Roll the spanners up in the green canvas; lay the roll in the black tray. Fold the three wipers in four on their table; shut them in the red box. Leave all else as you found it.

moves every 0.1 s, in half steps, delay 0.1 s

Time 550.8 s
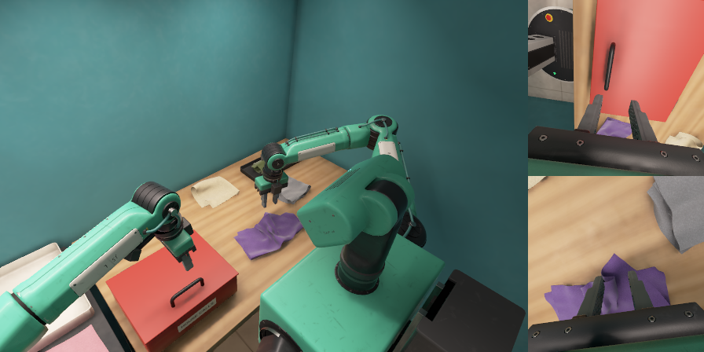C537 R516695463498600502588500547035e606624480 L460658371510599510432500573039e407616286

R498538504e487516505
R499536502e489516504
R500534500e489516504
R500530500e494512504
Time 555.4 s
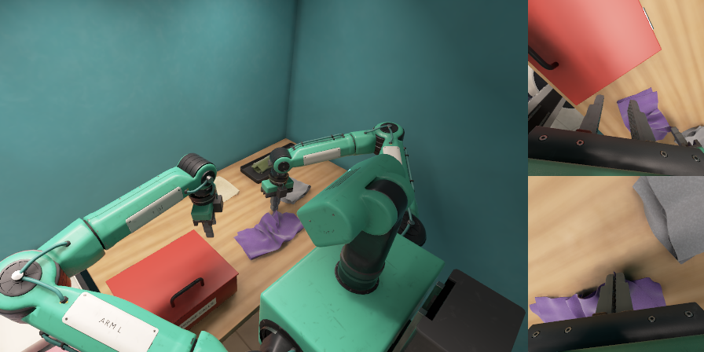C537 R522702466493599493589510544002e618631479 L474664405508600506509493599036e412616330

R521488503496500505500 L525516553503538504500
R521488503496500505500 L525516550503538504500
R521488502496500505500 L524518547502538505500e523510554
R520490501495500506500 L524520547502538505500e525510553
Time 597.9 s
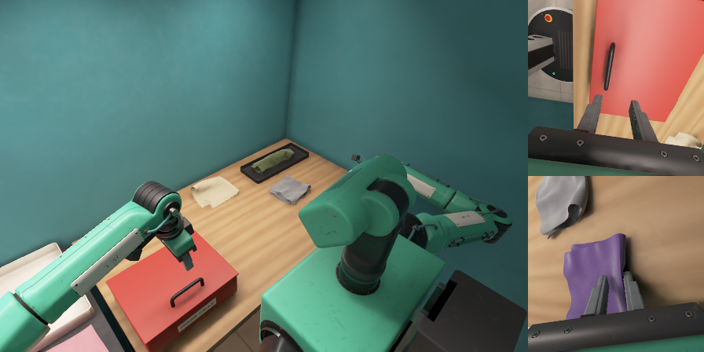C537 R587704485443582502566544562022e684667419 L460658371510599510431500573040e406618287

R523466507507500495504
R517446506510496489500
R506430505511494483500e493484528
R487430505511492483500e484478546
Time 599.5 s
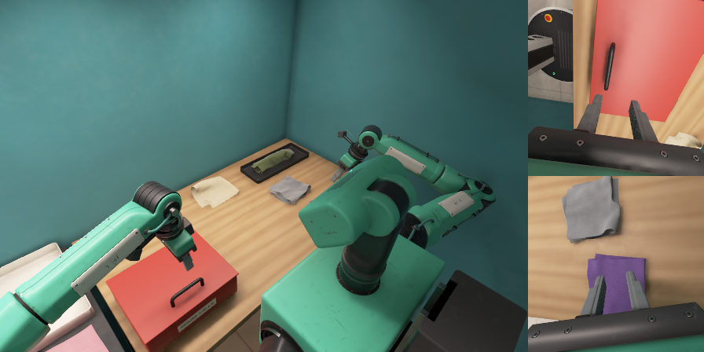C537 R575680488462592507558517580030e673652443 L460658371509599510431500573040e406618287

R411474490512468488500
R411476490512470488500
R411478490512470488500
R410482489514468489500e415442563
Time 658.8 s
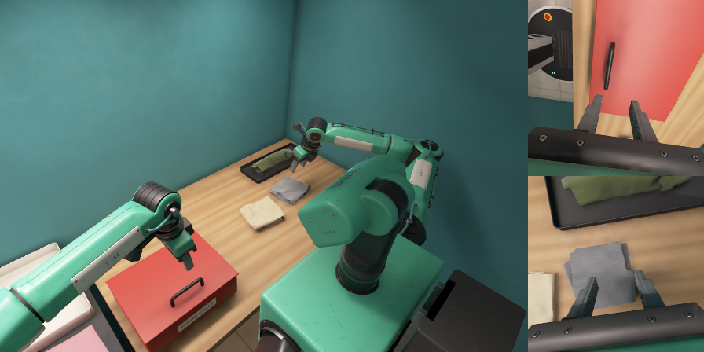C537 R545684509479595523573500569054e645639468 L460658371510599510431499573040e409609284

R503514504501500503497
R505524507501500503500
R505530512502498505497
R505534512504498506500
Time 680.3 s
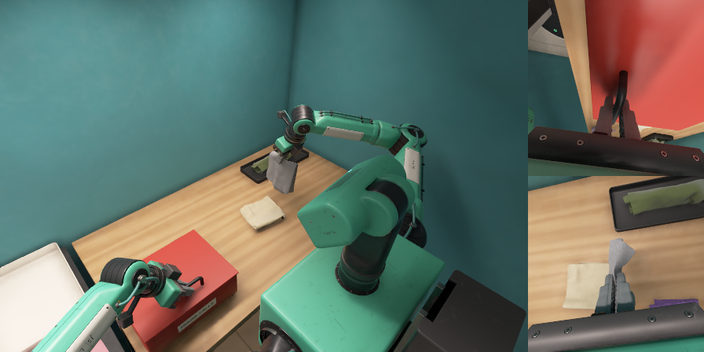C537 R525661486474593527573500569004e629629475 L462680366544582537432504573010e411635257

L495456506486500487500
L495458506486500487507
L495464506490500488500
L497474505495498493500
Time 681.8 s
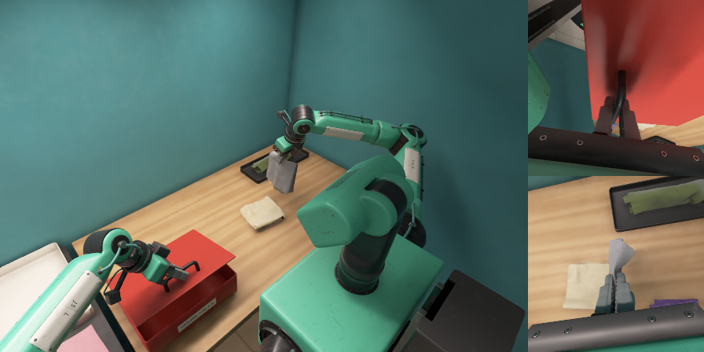C537 R525661486474593527573500569004e630629475 L459668369556579524434525570010e408631265

L495470506491500491500e495484524
L491466509491500491500e495480524
L489462513491500491500
L486458515489500490500
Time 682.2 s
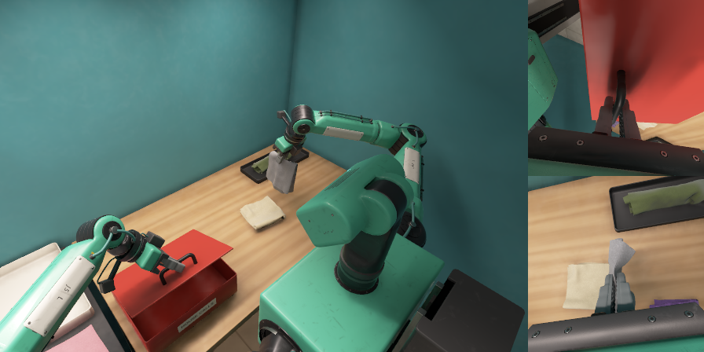C537 R525661486474593527573500569004e630629475 L457662372561577519436535568010e407627270

L484456519489498490500
L480456522489498490500
L479458525492500489500
L475458528491500491500
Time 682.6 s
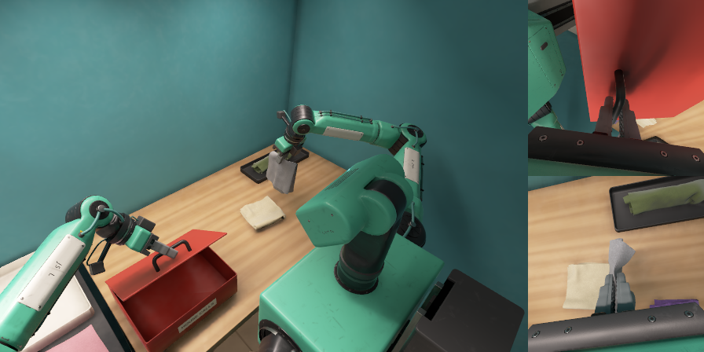C537 R524661486474593527573500569004e630629475 L452654377567573513438545565010e406625278

L474460530493500492500
L471462532493500492500
L470464534495500493500e498482550
L469466536496500494500
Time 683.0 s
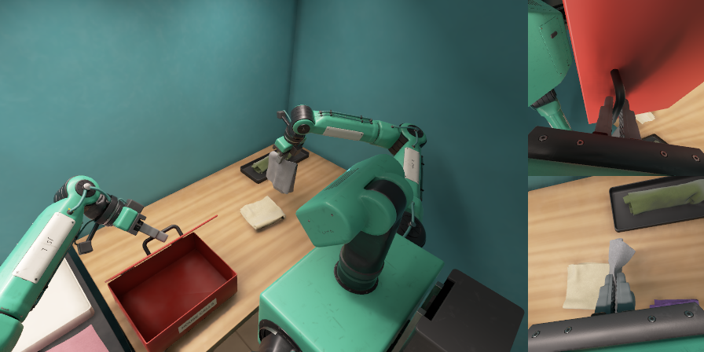C537 R524661486474593527573500569004e630628475 L445648384571570508441553562010e405622288

L469470536495500496500
L467476535495500496500
L466478537497498496500
L466476537499498497500
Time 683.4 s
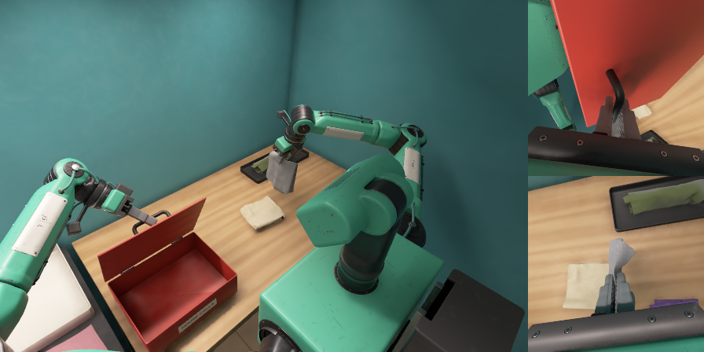C537 R525661486474593527573500569004e630628475 L438643392574568505444557560010e405620297

L468480533
L471486532498500499500e506492543
L472492529e505494545
L476492526500498500500e504496542
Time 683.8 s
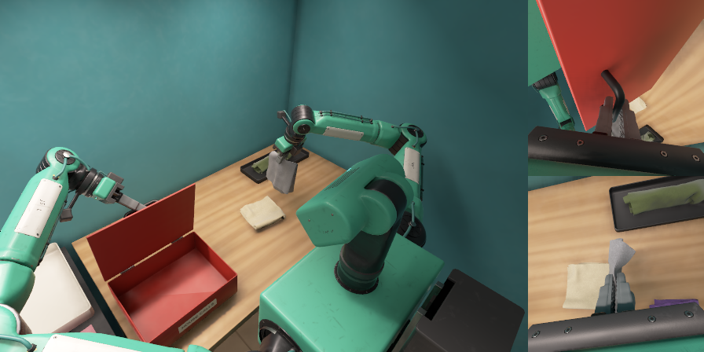C537 R525661486474593527573500569004e630628475 L431642398575566504445559559010e406620304

L478492523500498500500e505500536
L481492520e505500531
L486494515500498500500e504502524
L491494509e503498521
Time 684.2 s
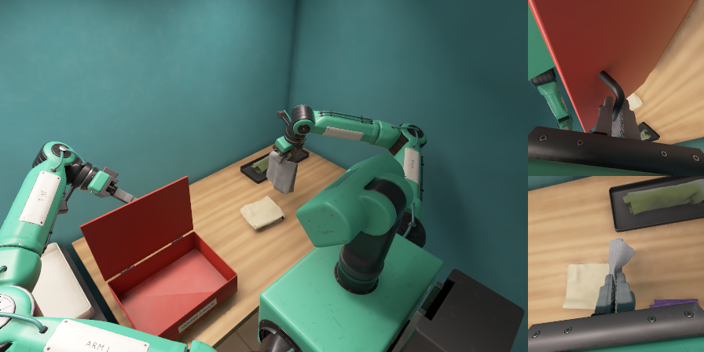C537 R525661486474593527573500569004e630628475 L426642404575566504445559559010e406620312

L493496505
hold
hold
hold
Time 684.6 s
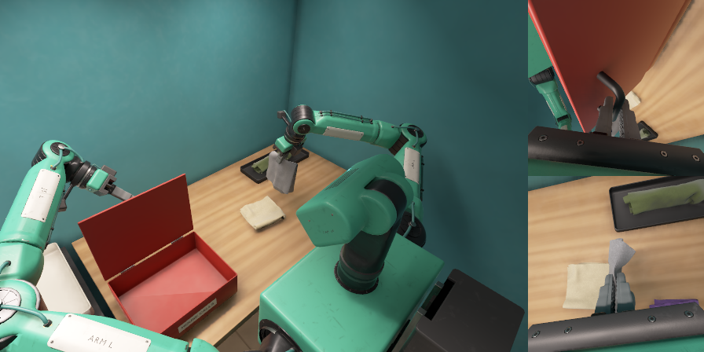C537 R525661486474593527573500569004e630629475 L425642406575566504445559559010e407619313

R495492484
R485486468499500502500
R474480449
R466476437496500503500e458472508
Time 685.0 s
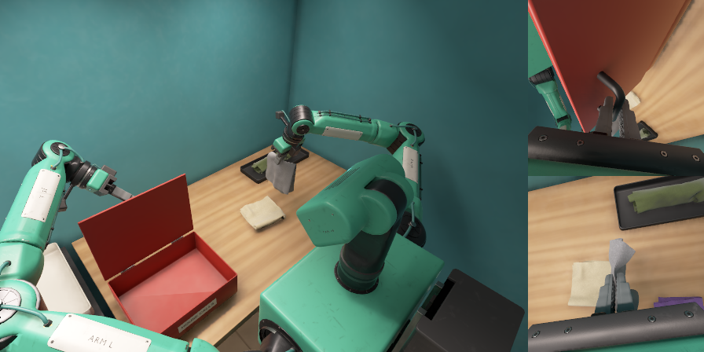C537 R521659481474593527573501569004e626627476 L425642406575566504445559559010e407619313

R463474431
R464474429498500504500
R463478431498500504500
R463480431496500505500
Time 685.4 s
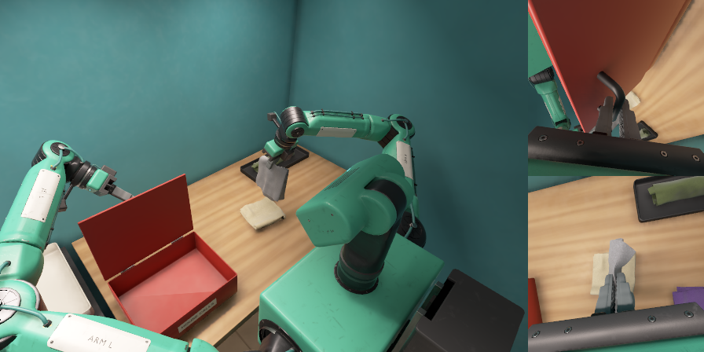C537 R513654466472593526573503568004e616620477 L425642406575566504445559559010e407619313

R461482430e443470503
R462482432496500503500
R460484431496498503500
R460486431497498505500
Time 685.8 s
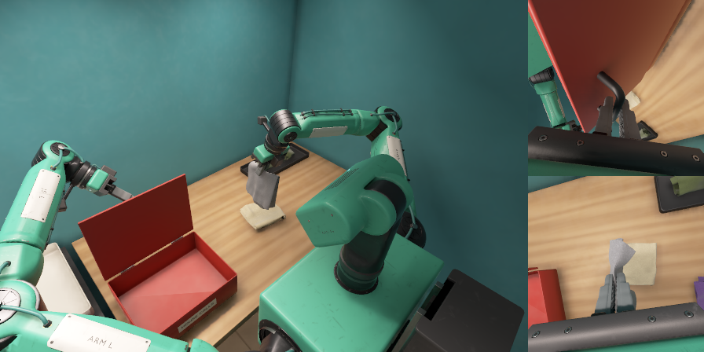C537 R504651452470593523573506568004e603614478 L425642405575566504445559559010e407619313

R460488431497500505500
R461488430496500505500e436472491
R460488427
R461488430496500503500
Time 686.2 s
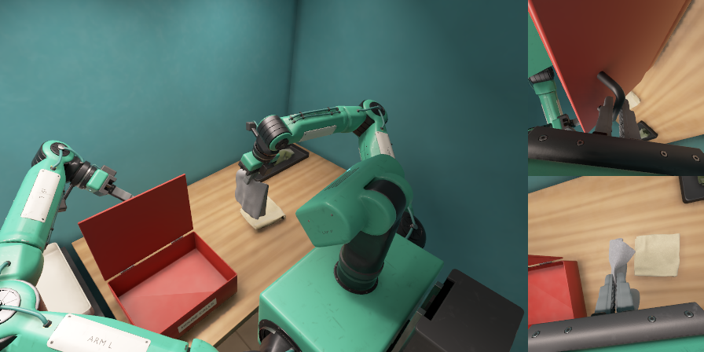C537 R495648437468592521572509568004e589608476 L425642405575566504445559559010e407619313

R460490431496500505500
R458490431496500505500
R458492431497500505500
R458492431497500505500e433478474
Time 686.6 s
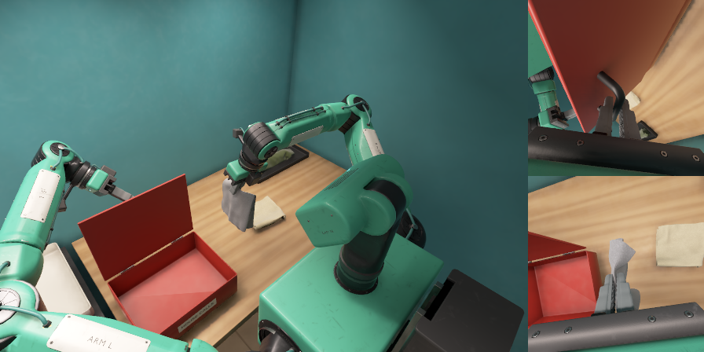C537 R485647423466592519572513568004e574603472 L425642405575566504445559559010e407619313

R457494434496498505500e434480472
R456494436496498505500
R452496439496500505500
R449498441496500505500
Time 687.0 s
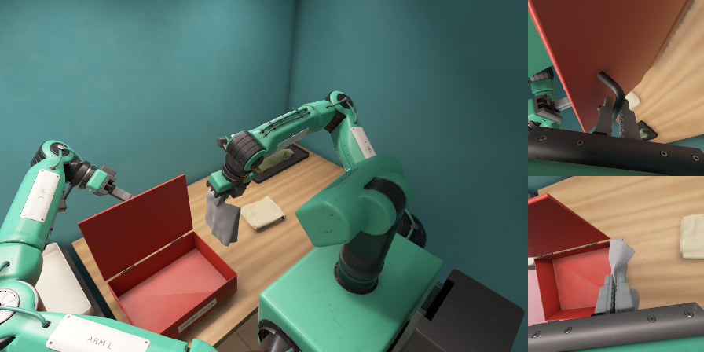C537 R474646409463592517572516568004e559599465 L425642405575566504445559559010e407619313

R446498442497500505500
R447498440497500505500e437492460
R447500440496500505500
R447500440496500505500
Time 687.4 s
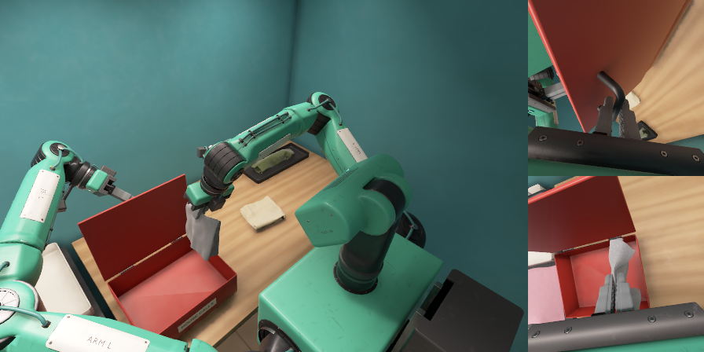C537 R462646397461591515572520567004e545597457 L425642405575566504445559559010e407619313

R446502442495500506500
R448502443
R448502443497500505500e448504457
R448504443496498507500e449504455
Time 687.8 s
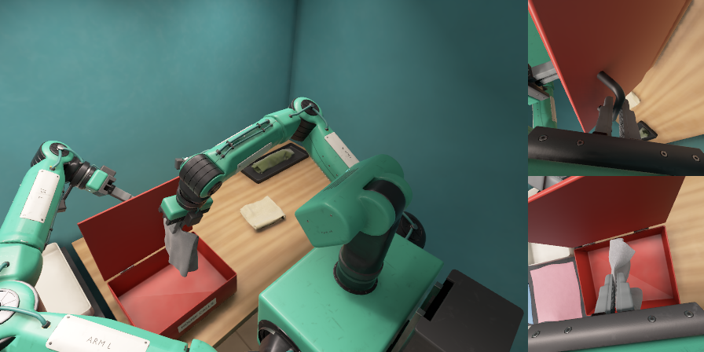C537 R451647386459590513571523566004e535598450 L425642405575566504445559559010e407619313

R449506446495498506500e452510457
R450508448496500505500
R451516449
R457526452498500504500
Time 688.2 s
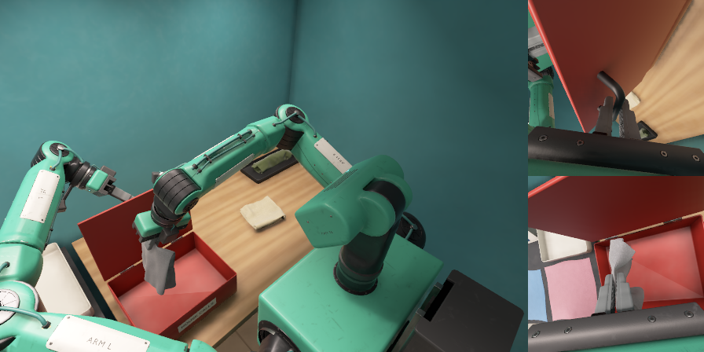C537 R437650373456589510570527566004e522600437 L425642405575566504445559559010e407619313

R461534456
R467534464498500504500
R477526475
R486518484
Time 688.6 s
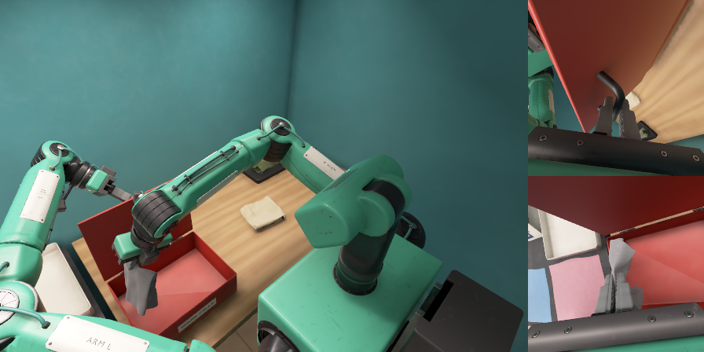C537 R429657366455589509570528566004e516604431 L425642405575566504445559559010e407619313

R495508491
R502500496499500502500
hold
hold
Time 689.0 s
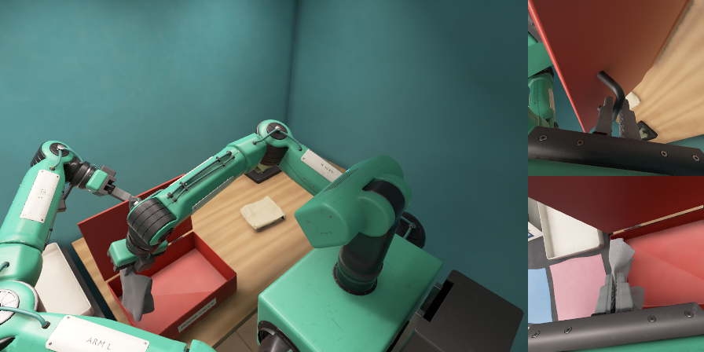C537 R428659364455589509570529566004e514605429 L425642405575566504445559559010e407619313

hold
hold
R506498501
hold
R506496501
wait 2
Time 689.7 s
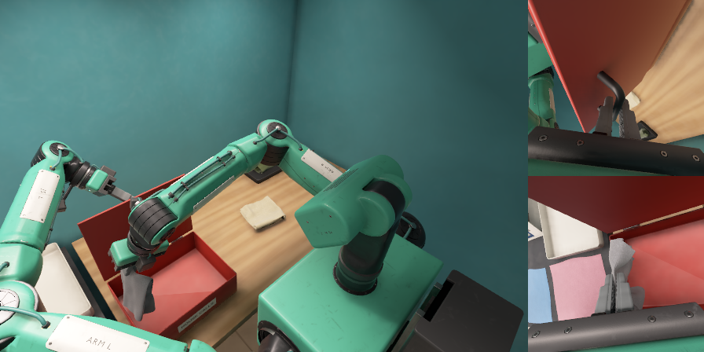C537 R428658365455589509570529566004e514605430 L425642405575566504445559559010e407619313

hold
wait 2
R501506498e495502496
R498516495e491506491
R496528494500500500500
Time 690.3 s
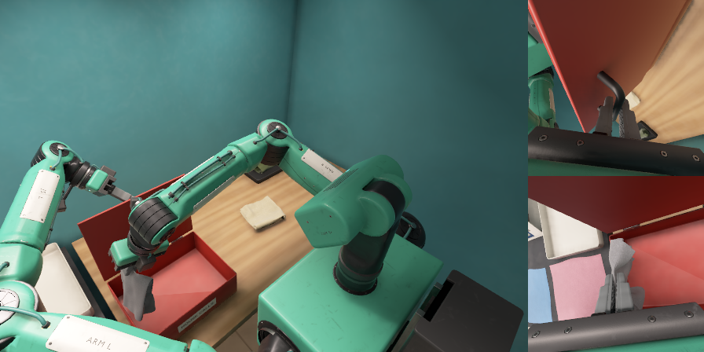C537 R428660364455589509570529566004e513605429 L425642405575566504445559559010e407619313

R498536495501500498500
R502538496
R506534501502500501500
R512534508
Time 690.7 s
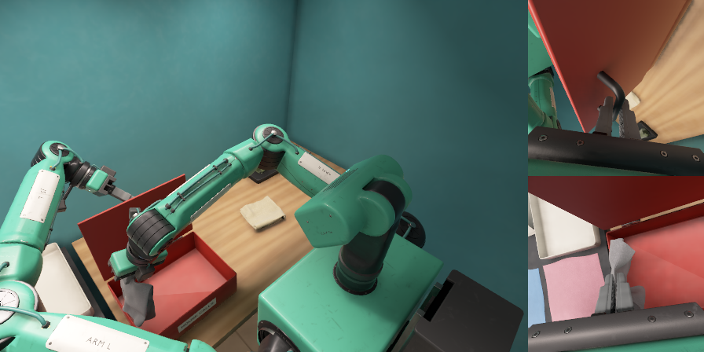C537 R427668363456589510570528566004e511609428 L425642405575566504445559559010e407619313

R518534513
R521532517
R524530519e507512521
R525526521e511508523
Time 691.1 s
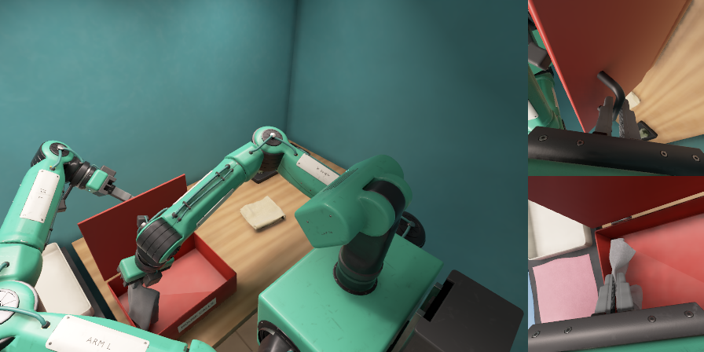C537 R430675366455589510570528566004e513612433 L425642405575566504445559559010e407619313

R525524521e511508523
R527524522
R527522522
R527524522501500498500
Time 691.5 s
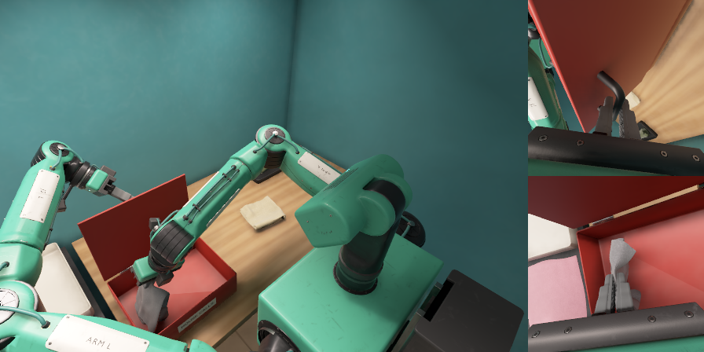C537 R435681371455589510570528566004e515613438 L425642405575566504445559559010e407619313

R527524522
R527524522
R525524521501500498500
R525526521
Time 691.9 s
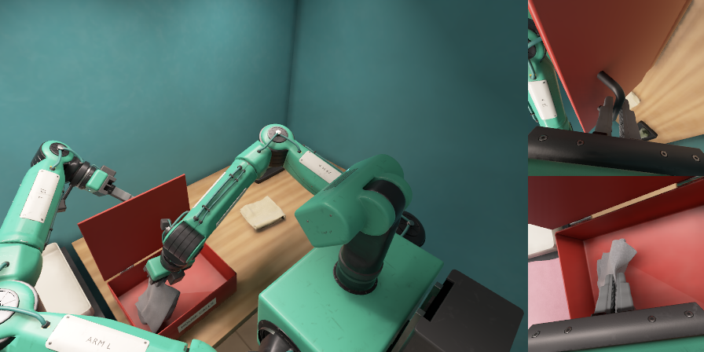C537 R440686375456589510570527566004e518615442 L425642405575566504445559559010e407619313

R525526521503500499500e510508516
R525526521504500497500e509504513
R525528521504500495500
R525528521504500495500
